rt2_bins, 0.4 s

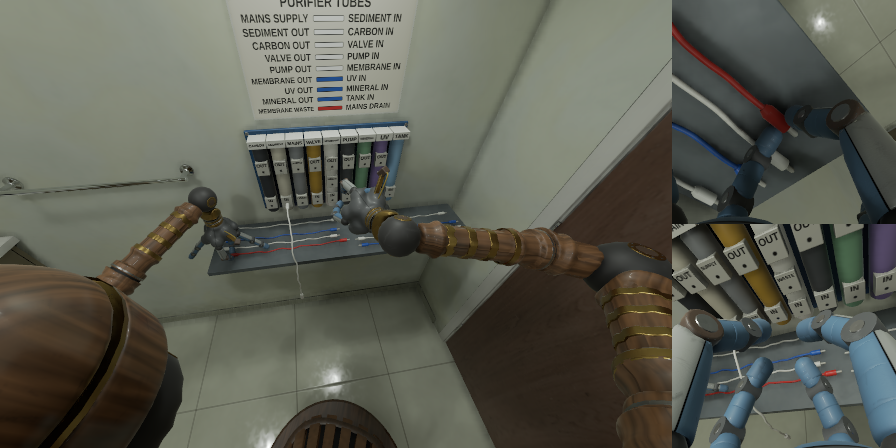R 657 126 1160, 78 51 -36, -8 -49 -87, 40, tips 0 -30 179, 30 0 179, 0 30 179, -30 0 179. L 559 589 858, 0 0 -100, -90 -43 0, 11, tips 0 15 178, 146 0 158, 0 -16 178, -146 0 158. Base. Head 15 44. Camera 114 23 1587, 69 19 -70, 26 -97 0

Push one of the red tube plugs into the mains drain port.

0 128 128 128 128 128 128 203 128 128 128 128 128 128 128 128 128 128 128 128 128 128 132 128 128 128 255 128 115 120 119 128 135 128 146 115 137 128 135 128 128 128 128 128
